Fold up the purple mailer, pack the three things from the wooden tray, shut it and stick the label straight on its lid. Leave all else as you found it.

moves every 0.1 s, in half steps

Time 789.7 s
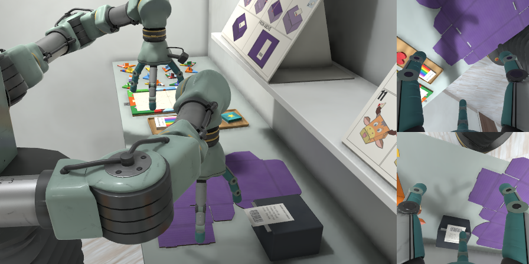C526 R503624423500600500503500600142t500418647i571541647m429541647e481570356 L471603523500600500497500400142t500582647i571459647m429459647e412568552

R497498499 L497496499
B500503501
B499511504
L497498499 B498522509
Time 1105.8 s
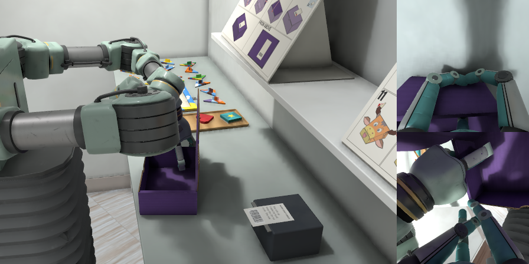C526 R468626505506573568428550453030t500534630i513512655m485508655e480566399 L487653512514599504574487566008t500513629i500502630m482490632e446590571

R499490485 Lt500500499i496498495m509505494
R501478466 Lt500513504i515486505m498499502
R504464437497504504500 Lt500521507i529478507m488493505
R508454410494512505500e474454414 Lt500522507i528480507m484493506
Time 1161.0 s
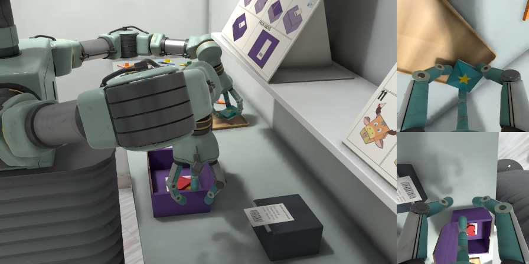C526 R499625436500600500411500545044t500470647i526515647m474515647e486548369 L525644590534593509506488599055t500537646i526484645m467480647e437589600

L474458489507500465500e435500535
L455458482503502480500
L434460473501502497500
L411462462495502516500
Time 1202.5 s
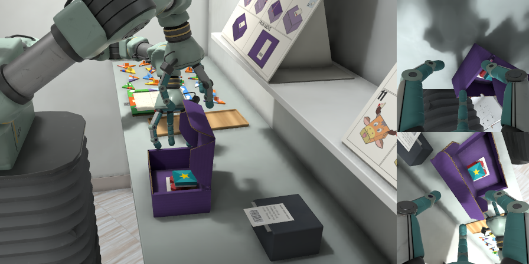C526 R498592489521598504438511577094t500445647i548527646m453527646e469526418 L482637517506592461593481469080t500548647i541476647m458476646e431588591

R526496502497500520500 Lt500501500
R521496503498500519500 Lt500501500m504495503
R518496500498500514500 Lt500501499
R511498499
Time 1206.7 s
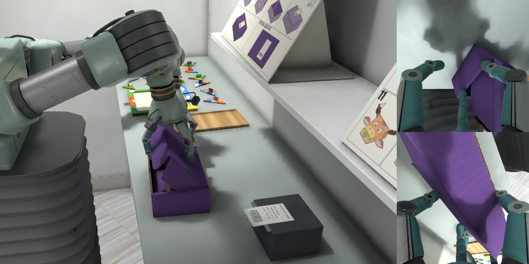C526 R486627487519598503437510577095t500444646i550529646m452521646e478542420 L482637517506592461593481469080t500547647i541476647m458476646e431588591

R490530494
R493530495500502509500t500507501i489494500m510502501
R490530494499502516500t500508501i488493500m511501501
R480528492 Lt500501500
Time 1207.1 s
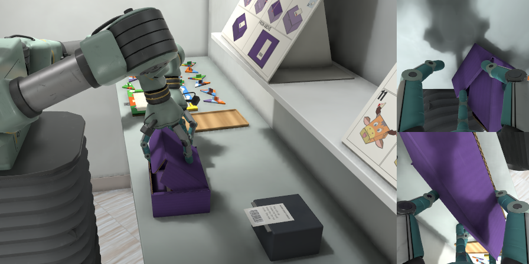C526 R486628487523597503437513577096t500443646i550529646m451520646e478542421 L482637517506592461593481469080t500548647i541476647m458476646e432588591

R470526490500502518500
R469526489i489494500m511503501 Lm504494503
Rt500510501m512505501 Lt500501500
Rm513507501
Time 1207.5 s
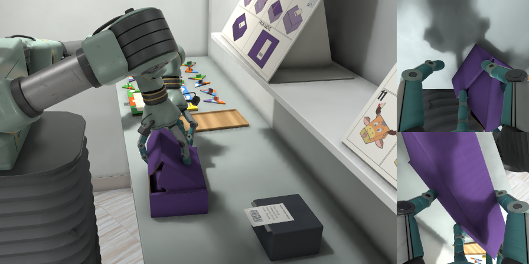C526 R484629487523597502436513576099t500439646i550529646m448515646e478542422 L482637517506592461593481469081t500548647i541476647m457475647e432588591

Lt500499500
Rt500513501i487493500m515507501 Lt500499500m506495502
Ri486492500m516507501
R489520492
R499520494
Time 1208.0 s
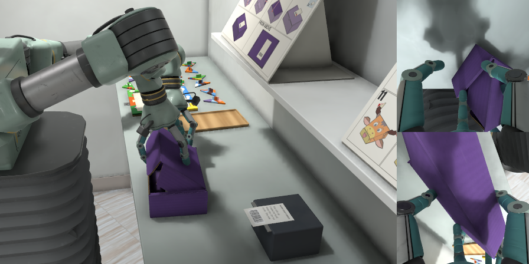C526 R483629486523597502436513576100t500439646i550529646m448514645e478541422 L482637517506592461593481469081t500548647i541476647m457475647e432588591

R509520495 Lm507495501
R513514495504504512500
R514508497503502510500t500514500
R514498497501502520500
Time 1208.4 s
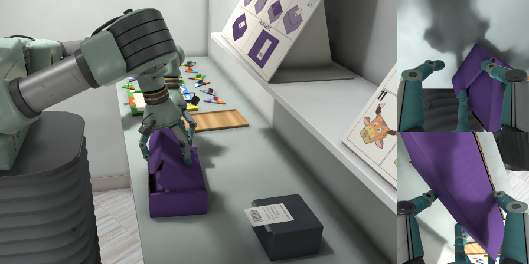C526 R485629486523597503437512577094t500442646i547527647m450517646e478542421 L482637517506592461593481469080t500548647i541476647m458476646e432588591

R513488498497500533500t500510500i491494499m513504500
R499474498496500540500t500508501i494496500m511504501
R485464497496500540500t500506501m510504501
R475456495495500547500i497497500m509505500 Lm507496502
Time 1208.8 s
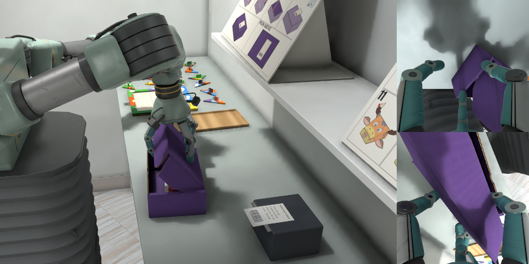C526 R486626486508600500437505578089t500444647i543526647m451517646e479543419 L482638517505592461593481469082t500548647i541476647m456474646e431588591

R473446496493498553500t500505500m509506500 Lm509497502
R474432498493498553500
R472424498495496543500i497497500m511510501 Lm511499502
R475440499498496523500t500501500i496497500 Lm513500501
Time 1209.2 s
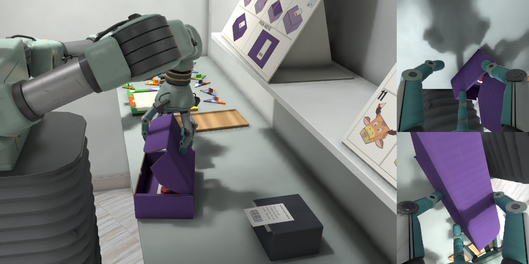C526 R483617485484599497439492579091t500448647i546527646m447514646e479543419 L482638517505592461593481469084t500548647i541476647m454473647e431588591

R481468498501496506500m513510501 Lm514501501
R490490498501496497500 Lm515501501
Rt500496500i502501500m502509500 Lm516501501
Rm501510500 Lm516502500
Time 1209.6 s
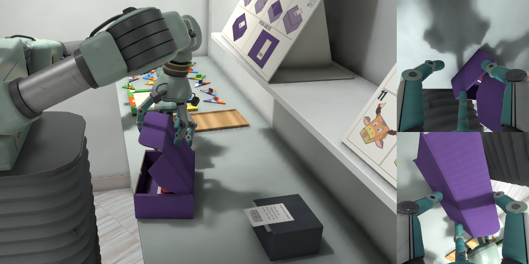C526 R480613485483598497438491578090t500448647i547528646m450518646e478541419 L482638517506592461593481469083t500548647i541476647m454474647e431588591

Rt500497500m501511500 Lm517502500
Ri500499500m502511500 Lm518502500
Ri499498500 Lm515502500
R499498498500500500500m503509501 L499498498500500500500
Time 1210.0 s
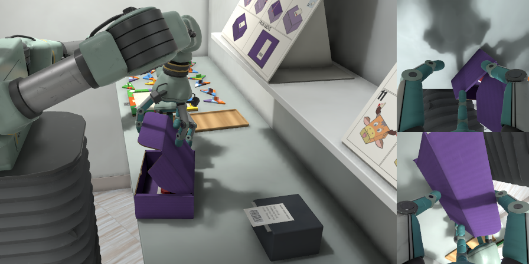C526 R480613485483599497438491578097t500445647i550530646m449524646e478541419 L482638517506592461593481469081t500548647i541476647m457474646e431588591

Ri497497501m504510501 Lm515503500
Ri497496501m505509501 Lm509502500
Ri496497501m505505500 Lm493501500
Rm505502500 Lm489500500
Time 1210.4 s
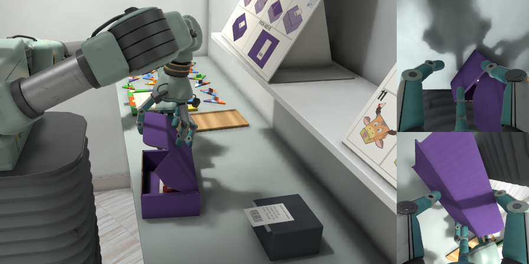C526 R481613485483599497438491578098t500445647i550527647m451533647e478540419 L482638517505592461593482469074t500547647i541476647m469477647e431588591

Ri495498500m505501500 Lt500501500m490499500
Rm506500500
Ri495499500m506499500
Rm506498500 Lm497500500
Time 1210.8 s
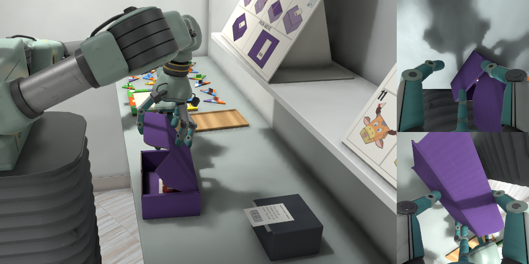C526 R481613485483599497438491578096t500445647i548526647m452533647e478540419 L482638517505592461593481469079t500547647i541476647m460476646e431588591

R496500497500498500500 L498504496504500498500m497500500
R494502496500496500500i496500500m506497500 L498508496505500497500m497500500
R492502497m506496500 L498508496m497500500
Rm505496500
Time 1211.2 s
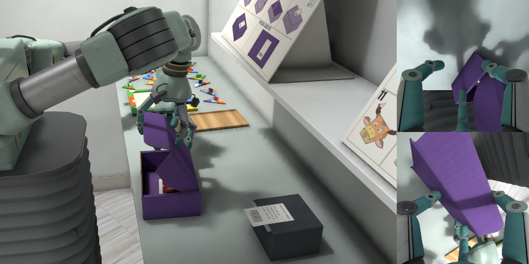C526 R480613485483599498437491577095t500445647i547527647m452531646e478540419 L482639517506593463593481469080t500548647i541476647m459475646e432588591

Rm505496500 L499502498
Ri497500500m505496501
hold
Rm505497501 Lm499501501
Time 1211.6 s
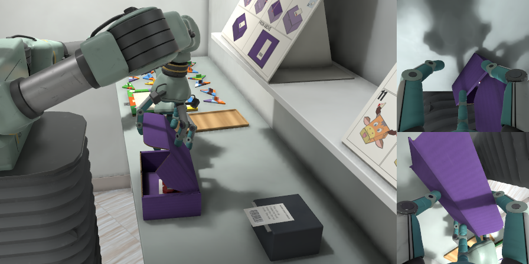C526 R480613485483599498437491577093t500445647i547527647m453527647e478540419 L482640517506593463593481468081t500548647i541476647m457475647e432588591

Ri498500500m505497500
hold
Ri498501500 L498498496
Rm504499500 L500500496
Ri499501500m504500500 Lm500502500
Lm500502499
Rm503500500
Ri499500500m503501500 Lm500501499
hold
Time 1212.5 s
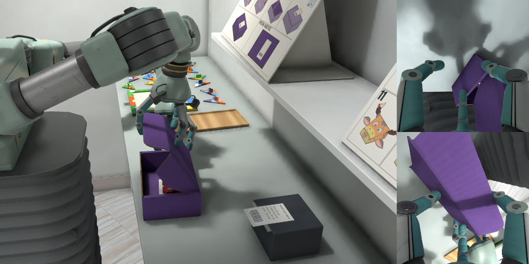C526 R480613485483599497437491577093t500445647i547528647m454526647e478540419 L482640516506593463593481469080t500548647i541476647m458477646e432588591

Rm502501500
R486496489500500504500i500499500
R461490477498502510500m502502500
R454496472m502502500
R461514477498502501500 Lm500499501
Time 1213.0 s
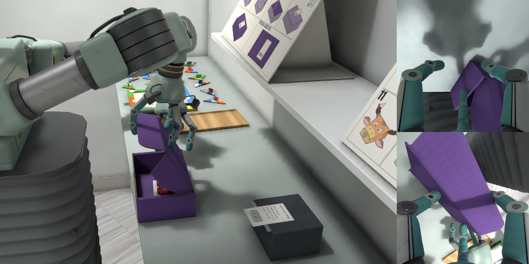C526 R475613483480598497438490577093t500445647i547527647m454528647e478540416 L482640516506593463593481469080t500548647i541476647m458477646e432588591

R482530487500502500500m500501500 L496496497502500499500
R502536495498500505500m499500500
R511534499500500504500
R511534499503500487500
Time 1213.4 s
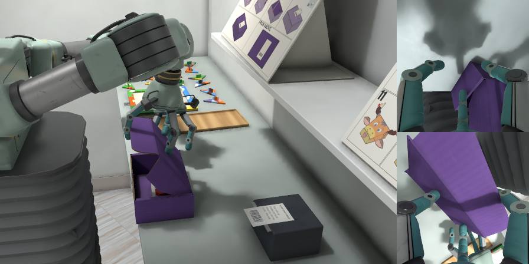C526 R475616482480598496437490577102t500443646i556532645m452528646e479542416 L482640516507593464593481469080t500548647i541476647m458476647e432588591

R510536497506502472500t500502500i490494501
R507538496506502463500t500503500i487492501
R512540496507502465500t500504500i484491501 L499498498
R515538499507502474500t500505501i484491502
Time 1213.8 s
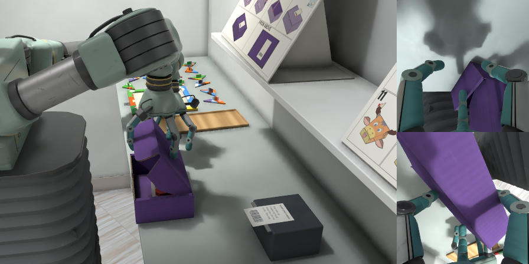C526 R477621482500600499437501577100t500442646i551530645m451528646e478540416 L482640516507593464593481468080t500548647i541476647m458476647e432588591

R518538500506502481500t500506501i486491502
R518534500505500488500i488492501
R513532500503500489500t500506500
R506526499503500487500m502500500
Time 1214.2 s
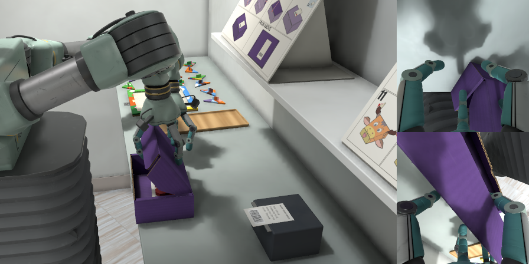C526 R480626483508600501437505577090t500445646i542525647m453528647e478541417 L482640516507593464593481468080t500548647i541476647m458476647e432588591

R501524497503502485500t500505500i497496500m501500500
R496522497504502482500t500504501i499497500m500499500
R495522498505502484500t500503501i501498500
R494522496504500491500t500502501i502499500m499500500
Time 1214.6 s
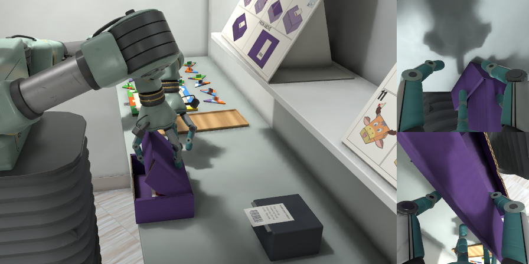C526 R480629483517598502438510578089t500446647i543524647m453527647e478541418 L482640516507593464593481468080t500548647i541476647m458476647e432588591

R494520496502500499500i502500500
R494518496501500506500i502500500
R487516496500500509500t500502500
R476512492i500499500
